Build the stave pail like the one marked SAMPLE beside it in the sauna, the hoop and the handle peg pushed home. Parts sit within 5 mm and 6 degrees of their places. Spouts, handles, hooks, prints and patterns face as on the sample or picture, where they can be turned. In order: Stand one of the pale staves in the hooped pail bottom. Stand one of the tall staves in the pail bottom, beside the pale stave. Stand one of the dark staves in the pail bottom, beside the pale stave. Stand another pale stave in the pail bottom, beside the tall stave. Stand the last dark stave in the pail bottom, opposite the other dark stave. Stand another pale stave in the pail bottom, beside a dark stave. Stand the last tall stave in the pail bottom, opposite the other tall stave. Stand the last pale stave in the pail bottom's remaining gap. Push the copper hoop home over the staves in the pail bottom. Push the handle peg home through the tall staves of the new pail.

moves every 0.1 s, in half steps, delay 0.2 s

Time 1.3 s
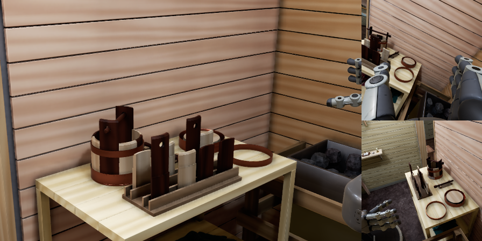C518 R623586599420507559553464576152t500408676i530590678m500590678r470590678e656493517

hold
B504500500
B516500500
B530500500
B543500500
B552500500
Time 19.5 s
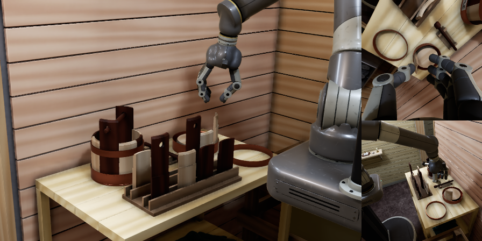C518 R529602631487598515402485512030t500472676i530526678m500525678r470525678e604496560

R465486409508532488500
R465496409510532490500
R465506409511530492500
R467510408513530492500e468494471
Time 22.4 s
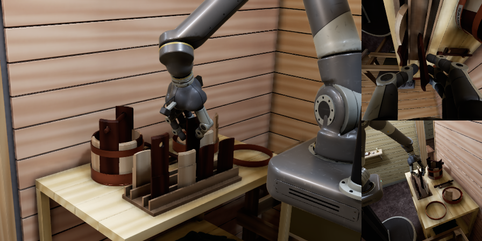C518 R511617580520591536425490566015t500480676i530518678m500518678r470519678e571489545

Rt500501500i500499500m500495500r500498500
Rm500494499r500500499
Rt500507497i500495498m500497498r500496498
Rt500518492i500489496m500493497r500490497
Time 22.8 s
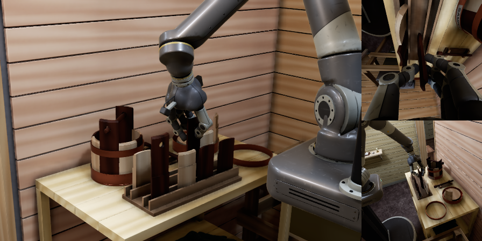C518 R511616580520591536425490566006t500482677i530515679m500512679r470516679e571489545

Rt500528486i500484493m500488494r500485494
Rt500530485i500483493m500486494r500484494
hold
Rt500528485m500486494r500484494
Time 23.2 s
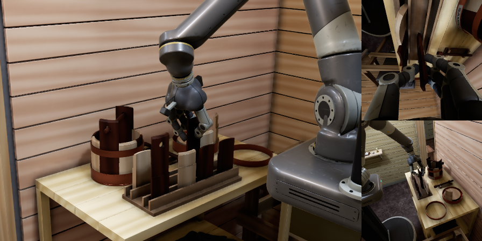C518 R511617580520591536425490566003t500484676i530513678m500510678r470515678e571489545

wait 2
R500470500e516490485
R502442502500498500500e530480464
R515428514498492500500e541472446
R525428528496484501500e547470435
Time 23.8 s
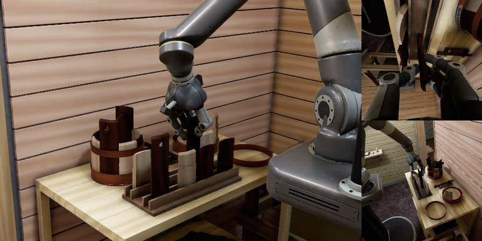C518 R510614580520591536425490566002t500485676i530513678m500510678r470515678e573488543

R538434544494476499500e547472422
R551440556492470499500
R554442559492468499500
R552444560492466499500
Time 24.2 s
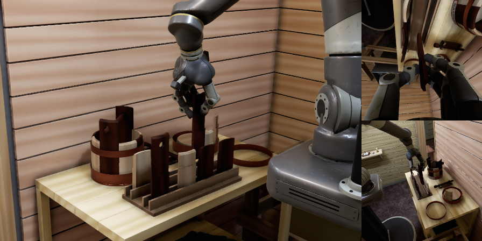C518 R516599586515592536418492556002t500485676i530513678m500510678r470515678e582482529

R544454563494466501500
R535462567496466501500
R525472571496464501500
R517482572496464501500
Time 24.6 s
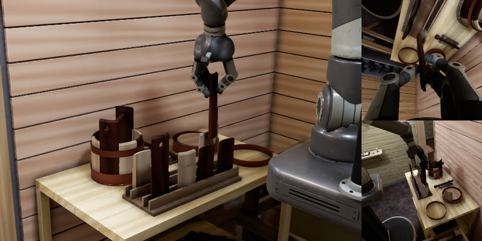C518 R527587599506594533406493534002t500485676i530513678m500510678r470515678e586480513

R511490573498464500500
R505496572498464502500
R501498573498464502500
R499500573500464502500
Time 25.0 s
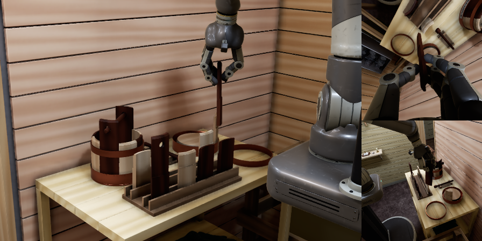C518 R531582615496595530401493508002t500485676i530513678m500510678r470515678e588480520

R499500575503464504500e529518570
R499500575503464506500
R501500573503466506500
R499500573505466503500
